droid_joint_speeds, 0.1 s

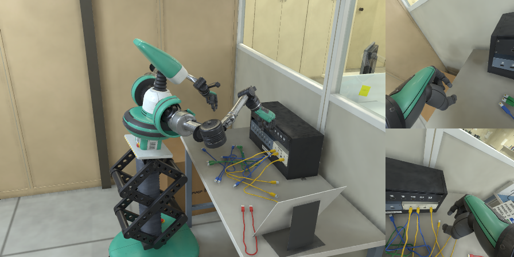R joints 142 83 -114 123 -110 85 -98, 488 -347 1048, 13 16 -98, 76 -65 -1, 14, tips 15 26 124, 15 68 126, 6 44 74, -10 40 66, -21 39 59. L joints 133 55 -119 133 -116 86 -53, 473 181 974, 19 -16 -97, -71 -70 -2, 11, tips 15 -28 124, 15 -65 125, 7 -44 75, -10 -40 66, -22 -39 60. Torso joints 211. Base. Camera -490 -1685 1776, 36 84 -41, 92 -40 0

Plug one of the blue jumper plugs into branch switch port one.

[0.00, 0.00, 0.00, 0.00, 0.00, 0.01, 0.00, 0.85, 0.000, 0.000, 0.000, 0.000, 0.000, 0.000, 0.000, 0.000, 0.000, 0.000, 0.000, 0.000, 0.000, 0.000, 0.000, -0.45, -0.98, 0.15, -0.20, -0.13, 0.21, 0.94, 0.88, 0.000, 0.000, 0.000, 0.000, 0.000, 0.000, 0.000, 0.000, 0.000, 0.000, 0.000, 0.000, 0.000, 0.000, 0.000, -0.001, 0.000, 0.000, 0.00]
